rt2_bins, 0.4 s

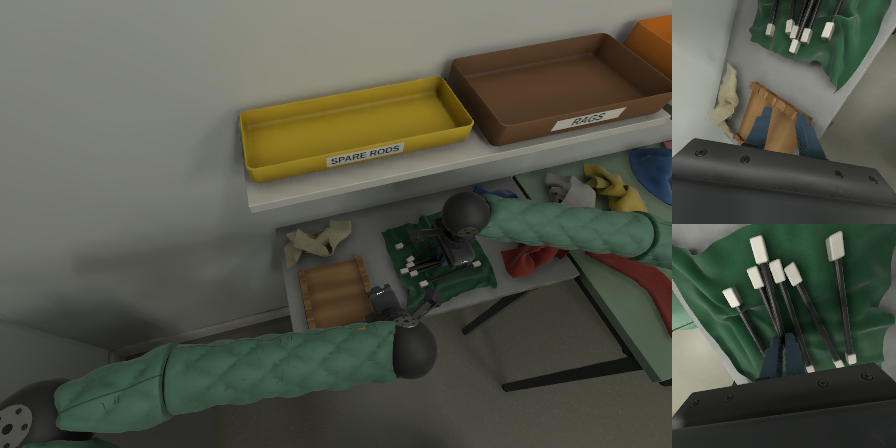R 695 -104 26, 0 -6 -100, 100 4 0, 6. L 615 87 74, 62 -5 -79, -78 -21 -59, 34. Base. Camera 417 211 748, 52 -9 -85, -21 -98 -3

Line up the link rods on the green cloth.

0 130 126 134 134 129 134 246 128 128 128 128 128 128 176 128 128 128
